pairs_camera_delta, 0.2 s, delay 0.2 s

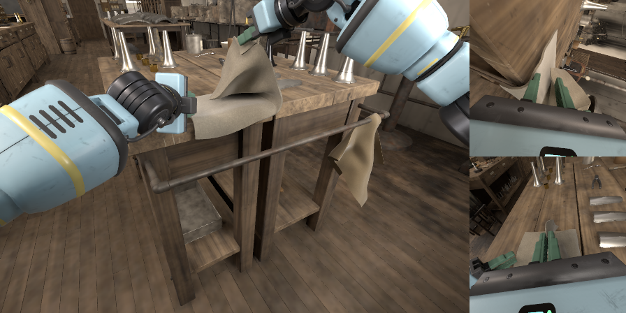R 24 -279 528, -60 1 80, 73 -40 56, 4. L -109 -125 533, 15 -23 96, 6 -97 -24, 30. Camera 1079, 0 -83 -55

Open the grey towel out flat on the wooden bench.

R: position x=+0 y=+0 z=+0 rotation rx=+0.0 ry=+0.1 rz=+0.1 grip=-1 | L: position x=+0 y=+4 z=+2 rotation rx=+0.0 ry=-0.1 rz=+0.0
